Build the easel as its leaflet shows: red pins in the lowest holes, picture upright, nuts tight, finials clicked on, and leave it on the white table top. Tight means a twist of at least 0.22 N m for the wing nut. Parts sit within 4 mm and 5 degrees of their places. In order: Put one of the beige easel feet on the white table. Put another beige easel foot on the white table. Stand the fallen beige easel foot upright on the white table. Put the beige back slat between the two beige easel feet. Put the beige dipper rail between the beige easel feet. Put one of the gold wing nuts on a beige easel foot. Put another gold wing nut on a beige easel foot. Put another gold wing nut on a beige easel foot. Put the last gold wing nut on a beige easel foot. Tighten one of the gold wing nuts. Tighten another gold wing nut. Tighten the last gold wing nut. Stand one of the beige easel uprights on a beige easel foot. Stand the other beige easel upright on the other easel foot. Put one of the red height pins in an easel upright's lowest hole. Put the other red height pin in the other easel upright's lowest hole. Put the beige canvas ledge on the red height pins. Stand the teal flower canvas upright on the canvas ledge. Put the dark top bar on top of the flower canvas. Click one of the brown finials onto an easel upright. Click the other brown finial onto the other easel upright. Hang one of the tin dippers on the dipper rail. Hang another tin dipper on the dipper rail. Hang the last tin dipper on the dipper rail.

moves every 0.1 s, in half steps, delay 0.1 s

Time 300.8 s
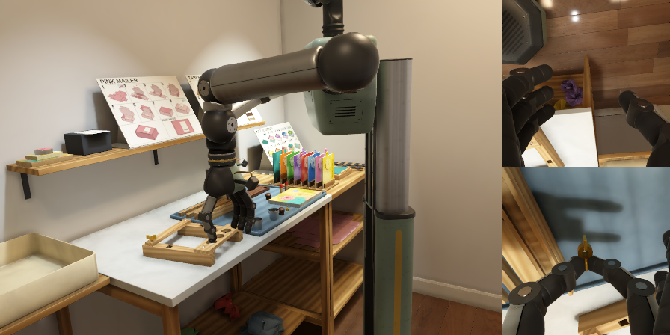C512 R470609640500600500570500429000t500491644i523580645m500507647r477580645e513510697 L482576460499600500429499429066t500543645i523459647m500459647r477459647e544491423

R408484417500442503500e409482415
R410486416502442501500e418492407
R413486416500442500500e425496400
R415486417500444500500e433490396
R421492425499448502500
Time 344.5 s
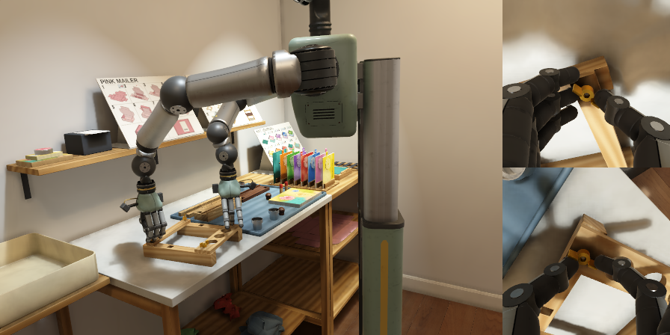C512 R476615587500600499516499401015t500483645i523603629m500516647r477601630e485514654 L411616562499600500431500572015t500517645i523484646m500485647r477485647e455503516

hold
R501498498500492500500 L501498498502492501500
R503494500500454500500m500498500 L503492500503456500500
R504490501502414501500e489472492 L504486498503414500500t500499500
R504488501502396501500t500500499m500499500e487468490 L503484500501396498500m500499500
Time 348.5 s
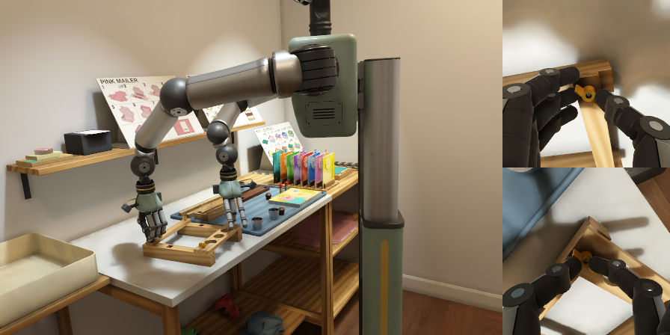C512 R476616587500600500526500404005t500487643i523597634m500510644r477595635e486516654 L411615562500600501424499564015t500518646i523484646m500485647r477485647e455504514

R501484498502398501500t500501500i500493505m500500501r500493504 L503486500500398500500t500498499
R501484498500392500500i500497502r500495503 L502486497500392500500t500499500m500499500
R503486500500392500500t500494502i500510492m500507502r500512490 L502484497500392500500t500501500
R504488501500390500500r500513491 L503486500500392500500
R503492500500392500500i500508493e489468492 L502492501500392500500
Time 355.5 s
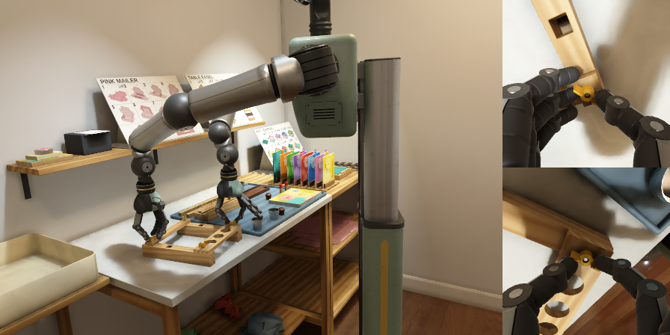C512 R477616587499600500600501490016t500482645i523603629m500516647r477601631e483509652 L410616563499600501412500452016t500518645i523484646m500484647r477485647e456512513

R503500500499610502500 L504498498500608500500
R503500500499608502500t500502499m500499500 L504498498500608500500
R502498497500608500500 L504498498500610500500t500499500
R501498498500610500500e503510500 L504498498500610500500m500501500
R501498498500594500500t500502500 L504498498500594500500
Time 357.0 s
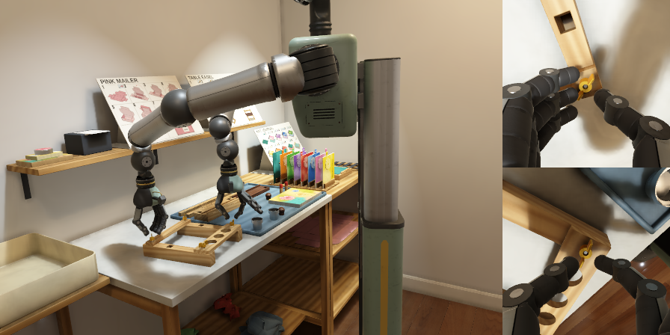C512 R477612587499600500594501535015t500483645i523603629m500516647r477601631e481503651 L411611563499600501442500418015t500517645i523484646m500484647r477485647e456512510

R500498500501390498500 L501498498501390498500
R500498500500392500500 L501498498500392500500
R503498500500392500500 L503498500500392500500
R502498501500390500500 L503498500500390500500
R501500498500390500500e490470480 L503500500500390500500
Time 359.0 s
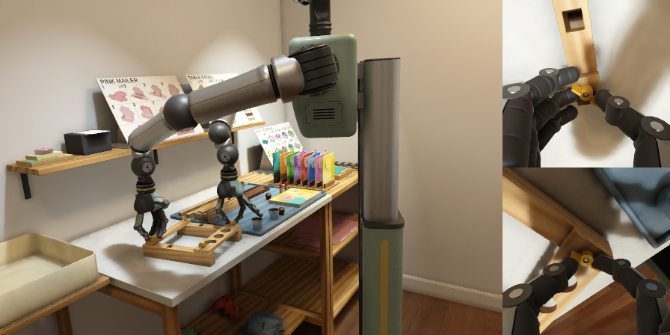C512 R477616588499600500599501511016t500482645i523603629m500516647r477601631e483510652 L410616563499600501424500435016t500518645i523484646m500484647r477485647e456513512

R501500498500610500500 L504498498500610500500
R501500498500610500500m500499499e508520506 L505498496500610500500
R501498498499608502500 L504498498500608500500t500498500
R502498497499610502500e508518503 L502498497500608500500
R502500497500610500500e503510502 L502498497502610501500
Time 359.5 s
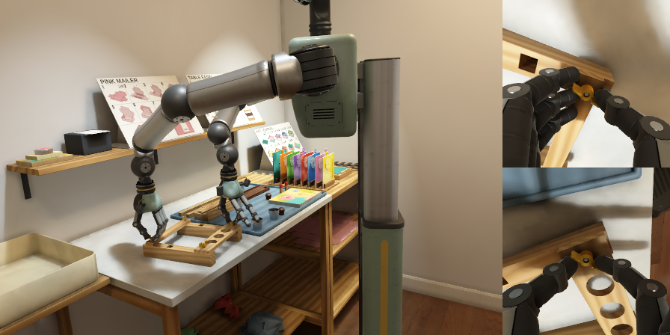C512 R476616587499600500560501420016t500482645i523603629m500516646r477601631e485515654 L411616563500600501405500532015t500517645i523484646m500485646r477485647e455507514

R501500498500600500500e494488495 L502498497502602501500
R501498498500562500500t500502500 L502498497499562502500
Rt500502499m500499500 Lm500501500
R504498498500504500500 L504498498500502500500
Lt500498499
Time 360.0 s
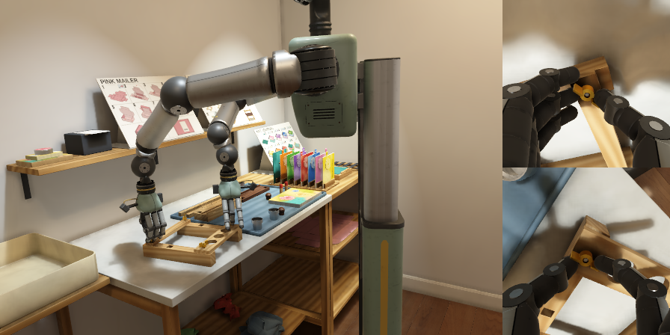C512 R476616587499600500516500401016t500482645i523603629m500516646r477601631e484514653 L411616563499600500431499573015t500517645i523484646m500485646r477485647e455503515

Rm500498500
R501498498
hold
R503496500500476500500 L504496498500476500500
R503490500500432500500e492478497 L503490500500434500500m500499500
R504486498500402500500m500499500e489468494 L501486498500404500500
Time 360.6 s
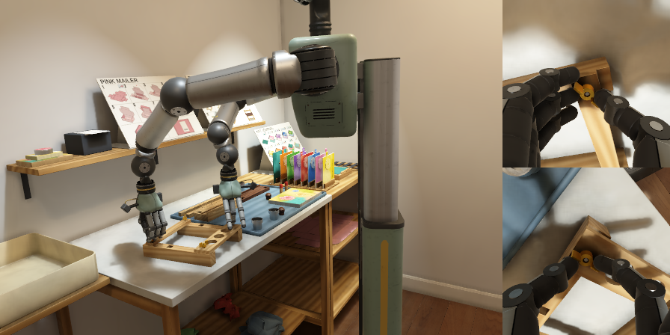C512 R477615587499600500538500408014t500483644i523603629m500515647r477601631e484512653 L411615563500600500416499555014t500516645i523484646m500485646r477485647e455504514

R503484500500392500500t500500501m500501500e489464494 L503486500500392500500t500501500
R501486498500392500500e491468496 L503486500500392500500
R503486500500390500500t500499500e490466493 L503486500500390500500
R502490501500392500500 L500488500500392500500
R502494501500392500500 L503494500500392500500
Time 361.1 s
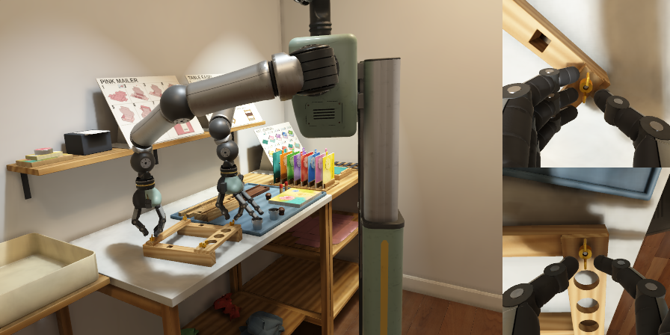C512 R477612587499600500599501485015t500483645i523603629m500515647r477601631e481502651 L410612563500600501410500457015t500517645i523484646m500484646r477485647e455510511

R503496500502390501500 L503496500500392500500
R501498498502390501500e489470482 L503498500500390500500
R500498500500392500500 L501498498500390500500
R500498500500392500500 L503498500501392498500
R502498501500392500500 L503498500501392498500
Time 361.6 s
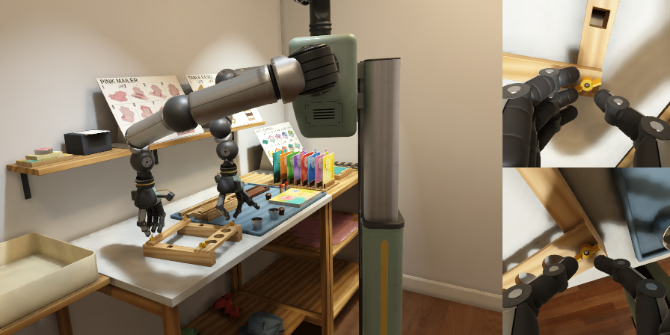C512 R477612587499600500564501577015t500483645i523603629m500515647r477601631e479495647 L410612563500600501490501400015t500517645i523484646m500484646r477485647e457516510

R503500500502392501500 L502498501500392500500
R501500498502390501500e495492494 L501500498498392499500
R501500498500392500500 L501500498500394500500
R502506501500404500500e498502499 L504506498500404500500
R500512500500426500500e502520504 L503512500500424500500e505508514
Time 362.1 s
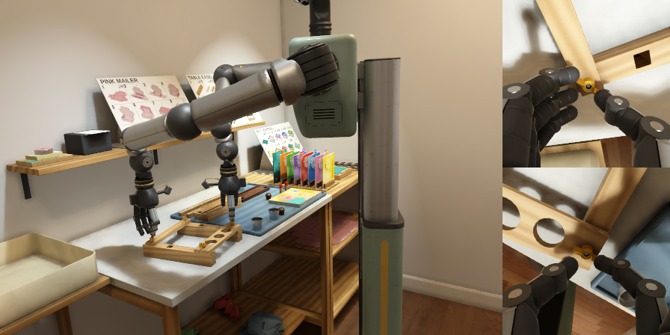C512 R476612588499600500470500595015t500483645i523603629m500515647r477601631e478492645 L410613563500600501578501437015t500517645i523484646m500484646r477485647e458521511

R501516498e502524507 L503514500
R502514501500514500500e503524502 L502510501499514502500
R504512501500556500500 L506510499500558500500
R503504500500588500500 L503504500502588501500
R503500500500604500500 L502500497502604501500
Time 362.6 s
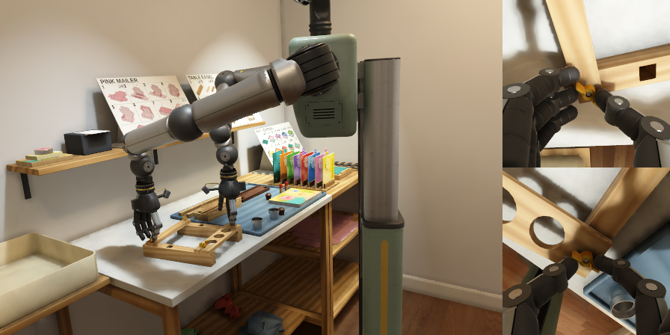C512 R477616588500600499493501600016t500482645i523603629m500516647r477601631e479500647 L410616563500600501562501422016t500518645i523484646m500484647r477485647e458520513

R503500500500608500500 L504500498500608500500
R503500500500610500500 L503498500500610500500m500501500
R503500500500608500500e508524509 L504498498502610501500
R503500500500608500500t500501501 L504498498502608501500t500499500
R502498497500610500500 L504498498500608500500m500501500
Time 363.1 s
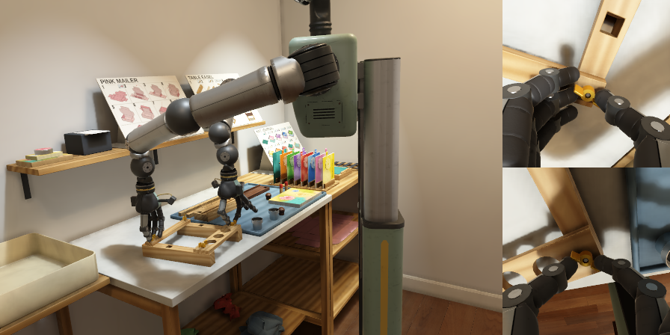C512 R477616588500600499575501566016t500482645i523603629m500516647r477601631e481506651 L410616563500600501474501403016t500518645i523484646m500484647r477485647e457517513

R501498498500608500500e506518505 L504498498500608500500t500499501
R503500500500610500500t500502500e503512502 L504498498502610501500m500502500
R503500500500610500500 L504498498502610501500
R501500498500608500500 L504500498500608500500e499474514
R503500500500610500500t500502499m500499500 L504498498499610502500t500498499
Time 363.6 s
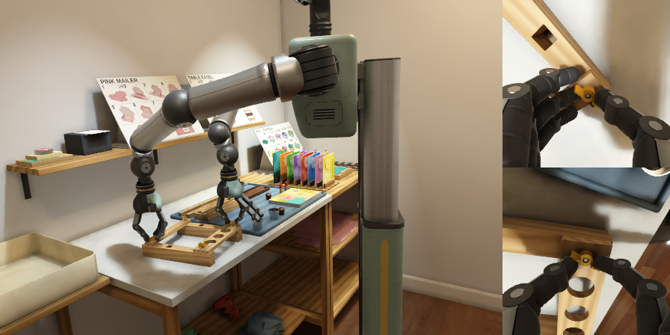C512 R476616587499600500592500461016t500483646i523603629m500516647r477601631e484513653 L410616563500600501402500482016t500518646i523484646m500484647r477485647e455509514

R503498500500608500500e509520504 L504498498502608501500
R503500500500608500500e504510501 L503498500500608500500m500501499
R501500498500610500500e498498499 L502498497500610500500
R502496497500562500500t500501499 L504496498500562500500e502500507
R502490497500474500500m500498499 L504490498500472500500
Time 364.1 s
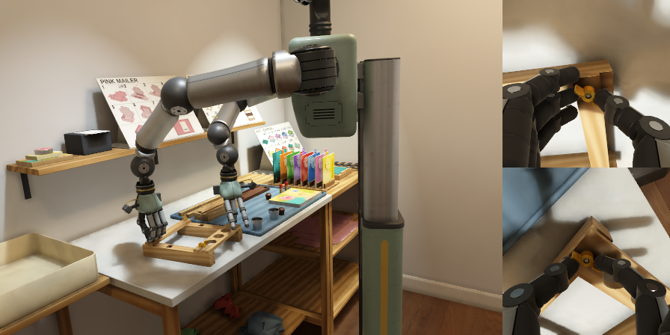C512 R476616587500600500528500404015t500483645i523603629m500516647r477601631e485515654 L410616563500600500423500564016t500518645i523484646m500484647r477485647e455503516

R501486498500412500500e489470494 L503486500500412500500t500498499
R503484500500392500500m500499500e488464493 L502484497500392500500
R503484500500390500500t500499500m500501500e489466494 L503484500500390500500t500501500m500500501
R503486500500392500500e490470493 L503486500500392500500
R502488501502390501500e494478498 L503488500500390500500
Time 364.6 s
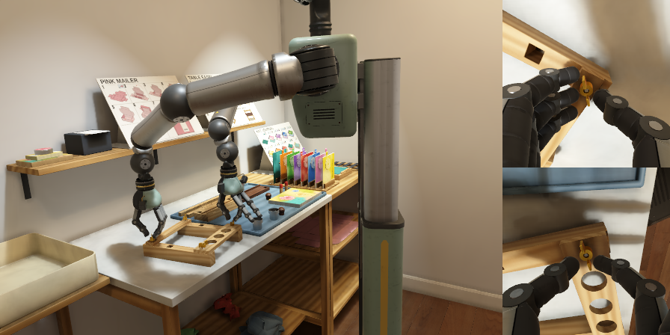C512 R477613587500600500590500456014t500484644i523603629m500515646r477601631e483508653 L411613563500600501401500487014t500516645i523484646m500485647r477485647e455508512

R500494500500392500500e497486500 L503494500498390499500
R503498500500392500500 L503498500498392499500
R503498500500392500500 L503500500500392500500
R503498500502390501500 L501498498500390500500
R501498498502390501500e489472484 L501496498500390500500
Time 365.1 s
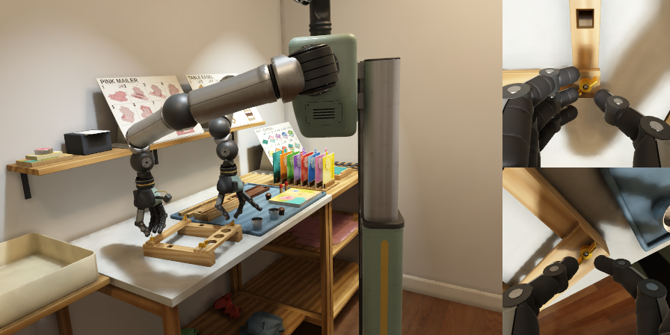C512 R477612588499600500579501562015t500483645i523603629m500516646r477601631e481501650 L410612563500600501470501405015t500517645i523484646m500485647r477485647e456515511

R500498500500390500500 L503498500500392500500e504512508
R500498500500390500500 L501498498500392500500
R501500498500392500500 L503498500500392500500
R501502498500394500500 L504502498500392500500
R500506500500404500500 L501506498500404500500
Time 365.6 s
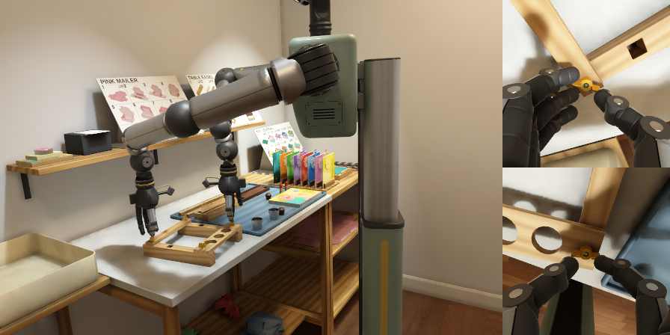C512 R476612587499600500487500599015t500483645i523603629m500516646r477601631e478494646 L410612563500600501566501425015t500517645i523484646m500485647r477485647e458519510

R500512500502426501500e496502495 L501512498500426500500
R503516500e502524501 L503514500
R504514501500514500500e506532512 L504514501500514500500
R502510501500556500500e506528512 L504510501500558500500
R502504501500588500500 L501504498500588500500
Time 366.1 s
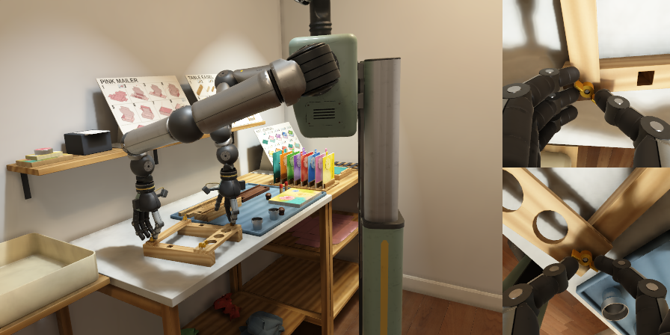C512 R477615588499600500467500594015t500483645i523603629m500516646r477601631e478498646 L410616563500600501580500440015t500518645i523484646m500485647r477485647e459522512

R500500500499604502500 L501498498502604501500m500500499
R503502500499608502500 L504500498502608501500t500499500
R503502500500608500500 L504500498499608502500
R503500500498608499500 L504498498499608502500
R503500500500610500500m500499500e510522510 L504498498500610500500t500499500e494476511
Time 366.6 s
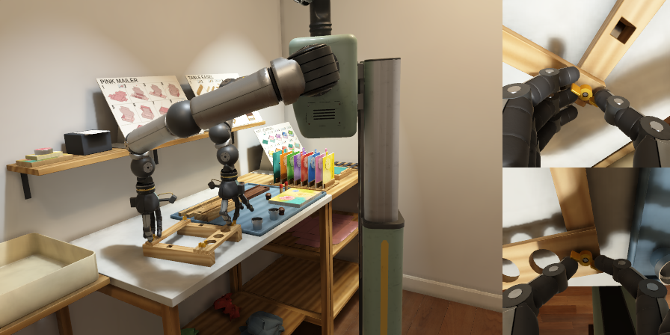C512 R477616587499600499568501574016t500482645i523603629m500516646r477601631e482507652 L410616563500600500485500401016t500518645i523484646m500484647r477485647e457517513

R503500500500608500500t500501501 L504498498500608500500
R502498497500610500500e505514504 L504498498500610500500m500501500
R503500500500610500500 L504498498500610500500
R501500498500608500500e506518505 L505498496500608500500
R503500500500608500500m500499500 L505498496500608500500
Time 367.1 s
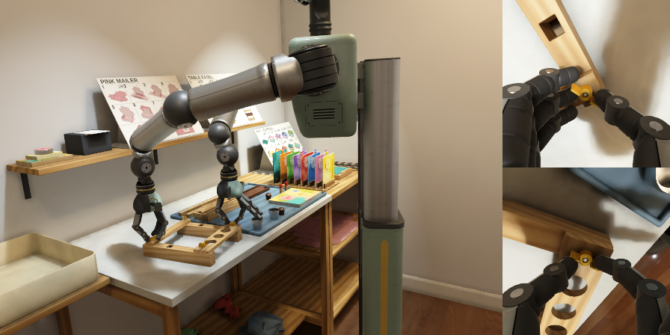C512 R477616587499600500598501480016t500482646i523603629m500516647r477601631e484512653 L410616563500600500408500462016t500517645i523484646m500484647r477485647e456511514

R503498500500610500500t500501499 L504498498502608501500m500501500
R503500500500608500500e508518503 L504498498502608501500
R501500498500608500500t500502499e498498499 L504498498500608500500
R502498497500610500500 L502498497500610500500m500501500
R503498500500584500500e503508502 L502498497500584500500
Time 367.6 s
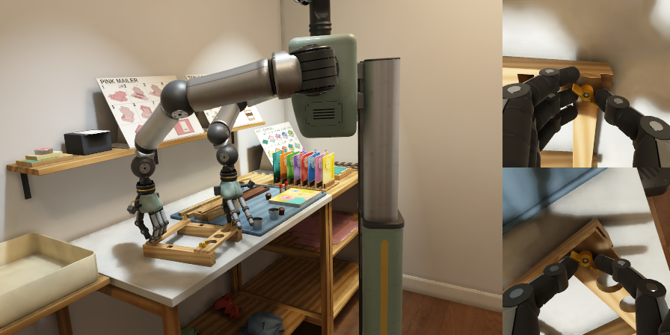C512 R476616587500600500533500406015t500483645i523603629m500516647r477601630e485516654 L411616563500600501420499560015t500518645i523484646m500485647r477485647e455504515

R503498500499540502500 L502498497500540500500e502504507
Lt500498499
hold
hold
R502494497501454498500t500501499 L503492500500452500500
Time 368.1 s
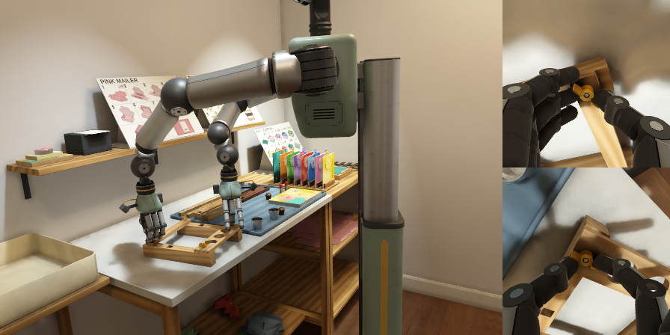C512 R476616587499600500516500401015t500483645i523603629m500516647r477601630e486516654 L410616563500600501432500573015t500517645i523484646m500485647r477485647e455504516

R502488497501410498500 L503486500500406500500
R502486497500394500500e488468493 L503486500500392500500m500499500
R503486500500392500500t500499500e488464493 L503486500500392500500t500501500
R503486500500390500500 L503486500500390500500
R503486500500390500500 L501486498500390500500
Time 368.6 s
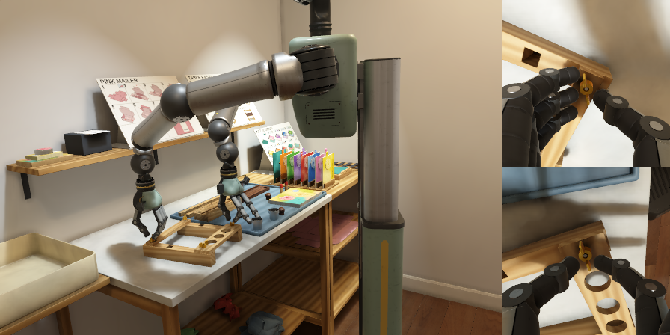C512 R477613587500600500590500456014t500483644i523603629m500515647r477601630e483508652 L410613563500600501401500485015t500517644i523484646m500484647r477485647e455509512

R503490500500392500500 L503492500500392500500
R502496501500392500500 L502494501500394500500
R502500501500392500500e491474488 L503498500500392500500
R500498500500392500500 L503498500500390500500
R501498498500390500500 L503498500501392498500
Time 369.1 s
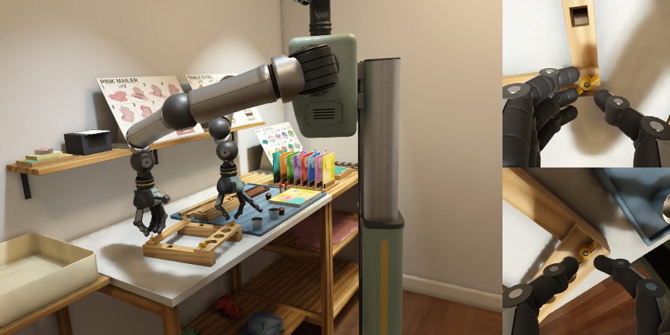C512 R477612587500600500585500553014t500483644i523603629m500515647r477601630e480501650 L410612563499600501461501408015t500517645i523484646m500484647r477485647e456515510

R503498500500390500500 L501498498501392498500
R503498500502390501500e489468482 L501498498498390499500
R500498500502392501500 L503498500498390499500
R500500500500392500500 L503500500500392500500
R501504498500394500500e496492495 L504504498500396500500
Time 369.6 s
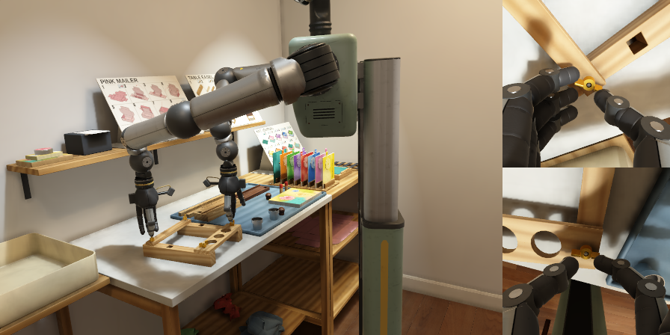C512 R477612587500600500498500600014t500483644i523603629m500515647r477601630e478494645 L410612563500600501558501419015t500517645i523484646m500484647r477485647e458520511

R501510498500414500500e500510500 L503508500500414500500
R501514498500442500500e500514497 L503514500500442500500
R502514501500486500500 L503514500500486500500
R502510501500528500500 L503510500500528500500
R503506500500560500500 L503502500500560503500
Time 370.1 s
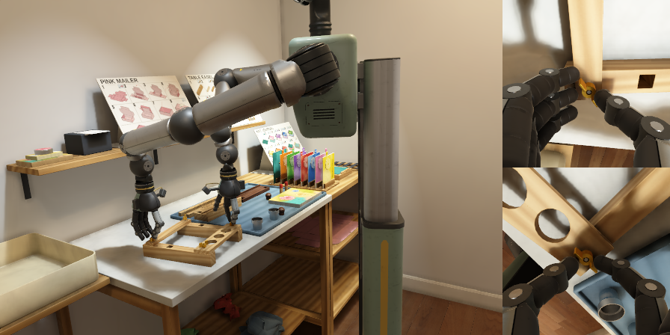C512 R476615587500600500460500592014t500483644i523603629m500515647r477601630e478496645 L410616563501600501585500447016t500517645i523484646m500484647r477485647e459523512

R503502500500580500500 L503500500500580503500e495484504
R503500500500588500500 L504500498500588500500
R503500500500590500500t500500501 L501500498500590500500t500499501
R503500500500590500500m500501500 L501500498500590500500m500501500
R503502500500588500500 L503498500502588501500
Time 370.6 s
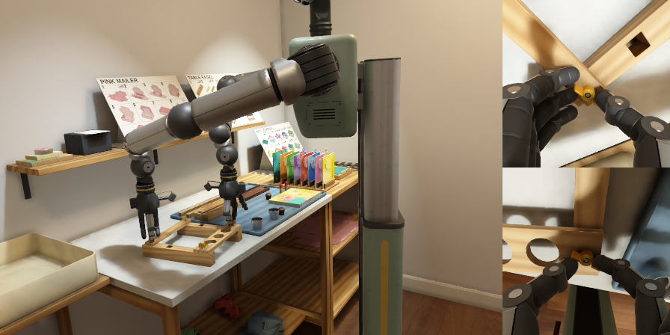C512 R477616587500600500543500590015t500482645i523603629m500515647r477601630e480504649 L410616563500600501516501401016t500518645i523484646m500484647r477485647e458519513

R503502500500582500500 L504500498502584501500t500499500
R503500500502580501500e505516504 L504500498500580500500
R501500498502576501500 L504498498500574500500
R501500498500568500500m500499500 L504498498500568500500
R503498500500542500500t500501499 L504498498500542500500
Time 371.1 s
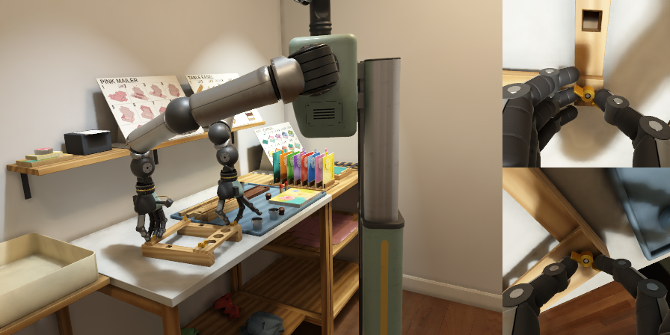C512 R477616587500600500590500544017t500482646i523603629m500516647r477601630e482508651 L410616563500600501452501413016t500518645i523484646m500484647r477485647e457516513

R503498500 Lt500499499
Rt500502499 L504498498500502500500m500502499
hold
R503498500500506500500 L503498500500506500500
R503498500499542502500 L504498498500542503500
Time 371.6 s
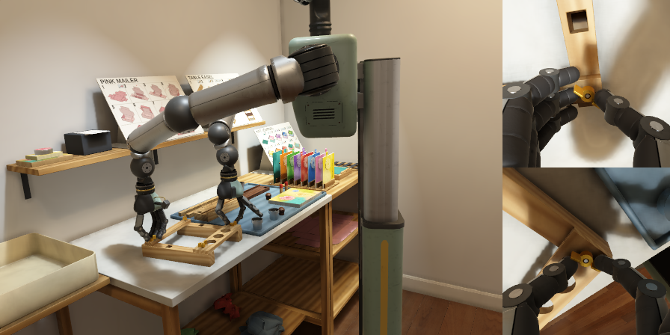C512 R477616587500600500595500531016t500482645i523603629m500516647r477601630e483510652 L410616563500600501439501420016t500518645i523484646m500484647r477485647e457515513

R503498500499580502500m500499499 L504498498500578503500t500498499
R501498498499596502500 L504498498499596502500e496476515
R501498498500600500500 L504498498499598502500
R503498500498600499500t500503499e508516506 L504498498499598502500
R501498498500596500500m500498500 L504498498500596500500
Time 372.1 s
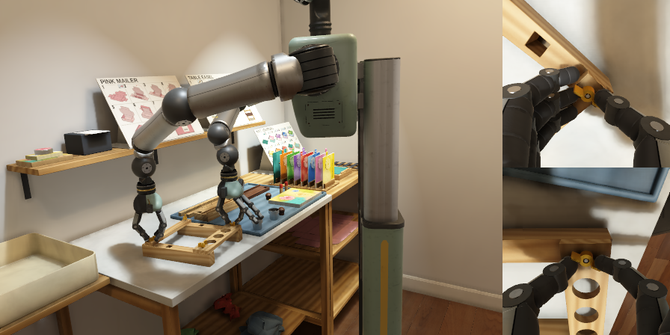C512 R477616587500600500590500457016t500482645i523603629m500516646r477601630e485515654 L410616563499600500401499483016t500518645i523484646m500484646r477485647e456510513

R502498497500584500500e501506498 L502498497500586500500t500498500
R502498497500572500500e495492496 L502498497500572500500
R501498498500560500500m500497499 L504498498500560500500
R501500498500554500500 L504498498500552500500
R500500500500552500500m500496499 L504498498500552500500t500497499
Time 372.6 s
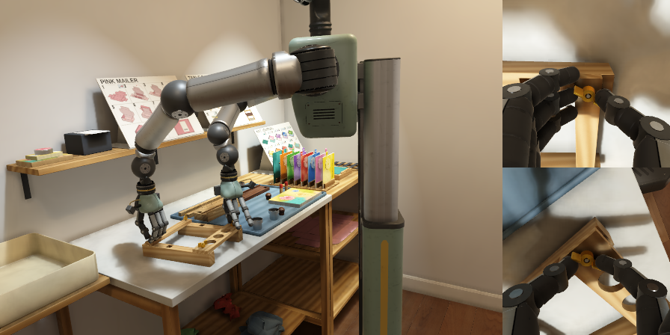C512 R477616587500600499542500409017t500483645i523603629m500517647r477601630e485515654 L410616563499600501414499551017t500518645i523484646m500484646r477485647e455505515

R500498500500548500500e498496499 L504498498500548500500t500496499
R500498500500530500500m500495499 L504498498500530500500
hold
Rm500494498 Lt500495498m500503500
R500498500500502503500
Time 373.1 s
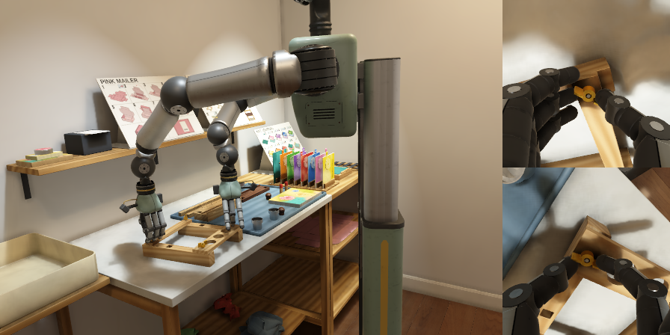C512 R477616587500600499516499401017t500483645i523603629m500518647r477601630e485516654 L410616563499600501431499572017t500519646i523484646m500484647r477485647e455503516

hold
Rm500493498 Lt500495498m500503499
R500498500500500500500t500501499m500495498 L504498498500498500500t500496498i500498500m500501499r500498500
R500498500500488500500 L504498498500488500500
R500496500502474501500t500500499 L504496498500476500500
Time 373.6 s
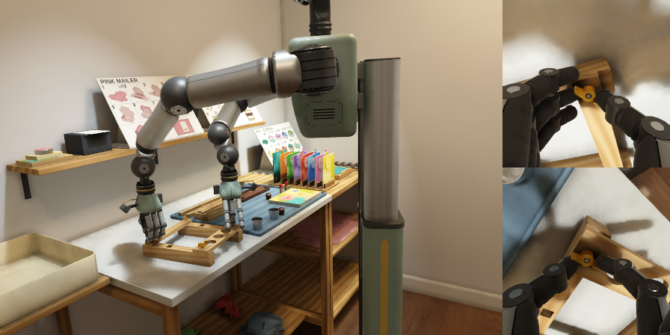C512 R477616587500600499519499402017t500482645i523603629m500517647r477601630e486516654 L410616563499600501428499569017t500518645i523483646m500484647r477483647e455503516

R500490500502462501500 L504490498500462500500t500497498m500500499
R500484500502456501500e491476496 L503484500500454500500
R502476501502452501500t500499500 L504476498500450500500t500498499m500499500
R498472506500450500500m500499500 L505472494500450500500t500501501
R481474525501444498500t500499501m500503501 L515476484500442500500t500503501
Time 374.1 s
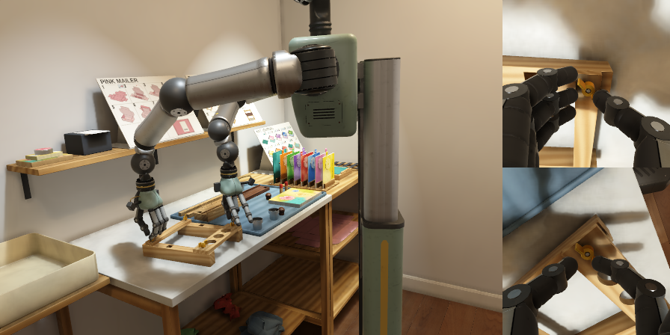C512 R476612588499600500557500418014t500482644i523603629m500513645r477601630e484510654 L411612562499600501406499534015t500516644i523483646m500484646r477483647e454503512

R461478548501438498500m500504501 L523482473500436500500t500503501
R447482560500434500500 L531488463500434500500t500502501m500499500
R440484562500430500500e515462534 L536490460500430500500
R433484557500430500500e507462518 L538490461500428500500
R429484547500430500500e499464504 L538490464500430500500
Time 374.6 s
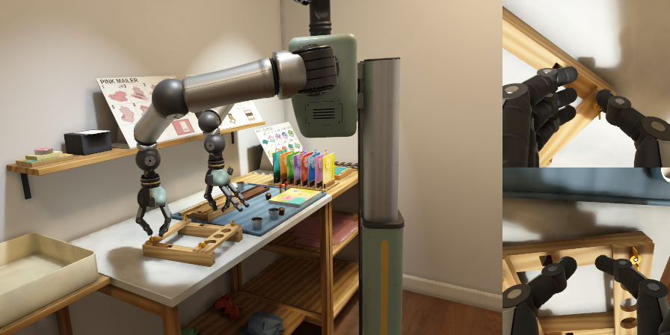C512 R461607603500600500595500468018t500481645i523603629m500517646r477601630e487500662 L418608553499600500405499470019t500519645i523482646m500483646r477483647e453505495

R425486533502430501500 L538492466501430498500
R417484522502430501500 L541492469501430498500
R416484511500432500500 L543490473500430500500
R421490505500436500500 L545490474500430500500e505502466
R434506500499448502500 L546490480500430500500e505492471
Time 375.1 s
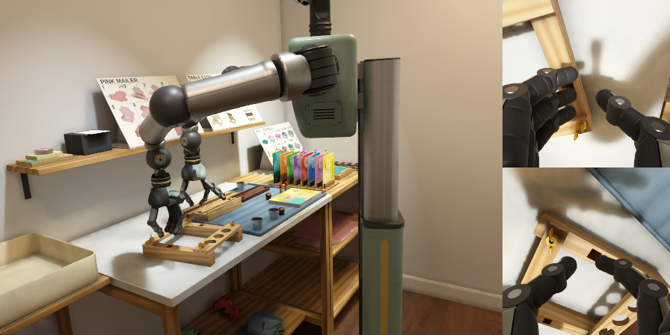C512 R439604608500600500595500530018t500481645i523603629m500517646r477601630e482493655 L429607545499600500443500418019t500519645i523482646m500483646r477483647e456508481

R453524499499462502500 L549490485500428500500e504488475
R474532501502478501500 L551492489501428498500e503490480
R492528501 L552490492501428498500e501484486
R500514500 L553490493498428499500e501490488
R503502500499500502500 L554490496498430499500e500490493
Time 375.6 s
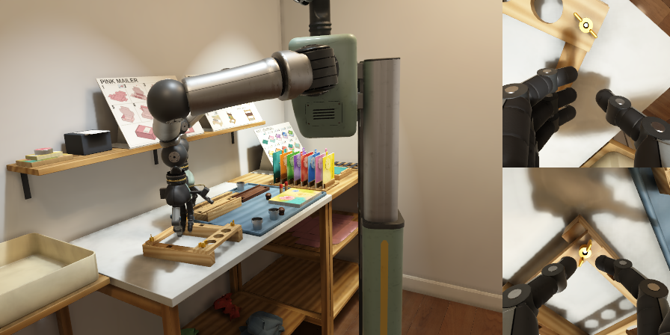C512 R431610608500600500588500547018t500481645i523603629m500517646r477601630e479496649 L441605542499600501499501400019t500519645i523482646m500483646r477483647e456505476

R503498500 L554494498501432498500e500490497
L552498502500434500500e500500500
L543512503500444500500e502516501
L533524503500458500500
L523530500500476500500
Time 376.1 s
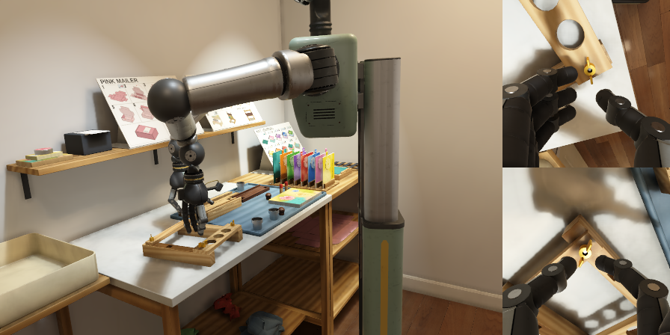C512 R431610608500600499588501547018t500481645i523603629m500517646r477601630e480496649 L454607542499600500557501418019t500519645i523482646m500483646r477483647e457506475

L510526500500490500500
L503516500
hold
L503500500500500500500
hold
hold
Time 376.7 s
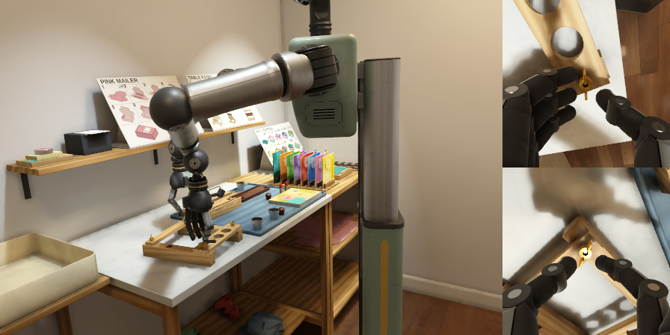C512 R431610608500600499588501547018t500481645i523603629m500517646r477601630e480496649 L455611542499600500561501421019t500519645i523482646m500483646r477483647e457509475

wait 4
R502504501t500501500m500499500r500501499 L502504501m500499500
R500512500t500505498i500498502m500494498r500500499 L502510504t500495498i500502499m500501499r500502499
R500518500500498500500t500502500i500501500m500499500r500501499 L502516504t500498500i500501500m500501500r500502500
R500518500t500503499i500499501m500496499 L502518501t500497499i500501500r500501500
R503514500t500499500i500500499m500502501 L500514500t500492497i500504499m500503499r500504499
